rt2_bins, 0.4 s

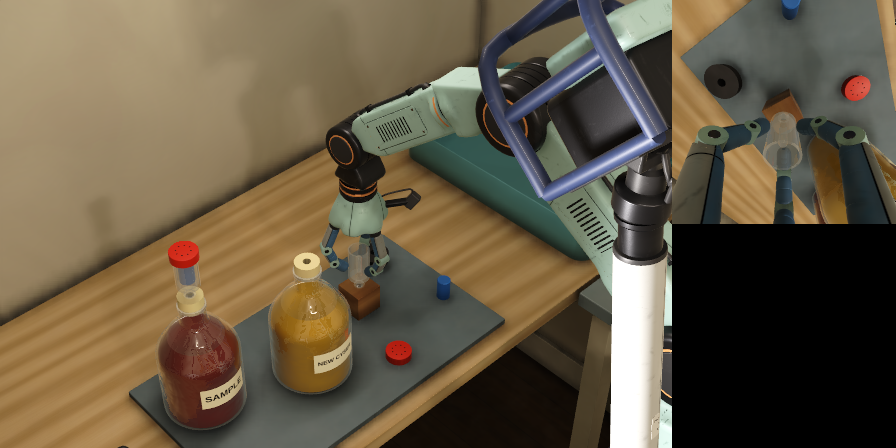R 555 44 896, 1 0 -100, -50 87 0, 35, tips 0 -27 146, 22 12 145, -22 13 145. Camera -452 972 2145, 57 -50 -65, -67 -74 -2

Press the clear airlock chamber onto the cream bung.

0 128 128 127 128 128 128 187 128 133 128 124 126 128 132 125 128
